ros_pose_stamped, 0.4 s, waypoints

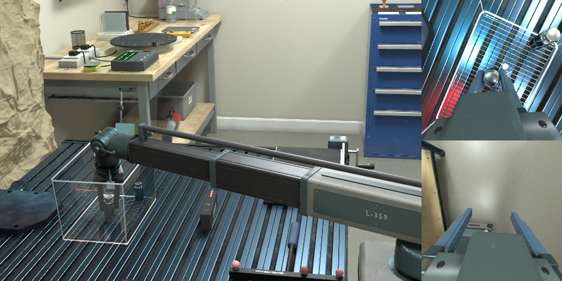R 793 -169 15, 0 0 -100, 0 -100 0, 80. L 446 998 30, 30 18 -94, 50 -86 0, 31. Camera -1067 350 821, 91 21 -35, 21 -98 -4
right_pose: {position: {x: 0.7932, y: -0.1694, z: 0.0155}, orientation: {x: 1.000, y: 0.000, z: -0.001, w: 0.000}}
right_gripper: {position: 0.0800}
left_pose: {position: {x: 0.4461, y: 0.9978, z: 0.0300}, orientation: {x: -0.950, y: -0.256, z: -0.170, w: 0.046}}
left_gripper: {position: 0.0312}

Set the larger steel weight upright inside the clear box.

right_pose: {position: {x: 0.7936, y: -0.1687, z: 0.0154}, orientation: {x: 1.000, y: 0.000, z: -0.001, w: 0.000}}
left_pose: {position: {x: 0.4463, y: 0.9979, z: 0.0300}, orientation: {x: -0.950, y: -0.257, z: -0.169, w: 0.050}}
left_gripper: {position: 0.0522}
